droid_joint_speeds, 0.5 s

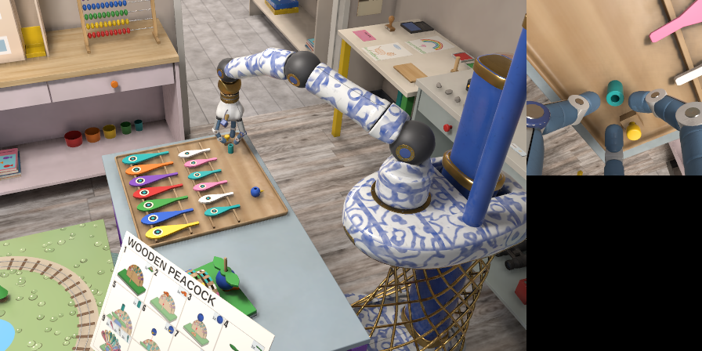R joints 51 65 -20 56 21 62 -10, 369 -533 64, 0 0 -100, 51 -86 0, 30, tips 0 -23 146, 20 12 146, -20 11 146. Torso joints 548. Base. Camera 836 959 1140, -29 -73 -62, -94 35 2

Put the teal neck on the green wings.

[0.00, 0.07, 0.01, -0.01, 0.01, -0.06, 0.00, 0.78, 0.000, -0.002, 0.000, 0.000, 0.000, 0.000, 0.000, 0.000, 0.000, 0.000, 0.000, 0.000, 0.000]
